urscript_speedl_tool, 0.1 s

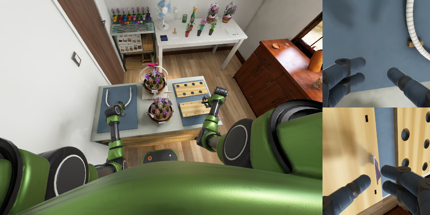R 390 838 482, -9 84 54, -13 -54 83, 14, tips 0 -16 145, 12 15 146, -12 15 147. L -326 856 392, -4 99 15, 2 -15 99, 28, tips 0 23 146, 12 -22 147, -12 -22 147. Base. Camera 963, 0 89 45, 100 0 0

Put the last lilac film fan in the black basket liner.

speedl(in_tool([0.005, 0.010, 0.100, 0.00, 0.00, 0.00]), a=5) # right
rq_move(228) # right
set_thumb([0.000, 0.000, 0.000]) # right
set_index([0.000, 0.000, 0.000]) # right
set_middle([0.000, 0.000, 0.000]) # right
speedl(in_tool([0.000, 0.000, 0.000, 0.00, 0.00, 0.00]), a=5) # left
rq_move(199) # left
set_thumb([0.000, 0.000, 0.000]) # left
set_index([0.000, 0.000, 0.000]) # left
set_middle([0.000, 0.000, 0.000]) # left
set_base([0.000, 0.000, 0.00])
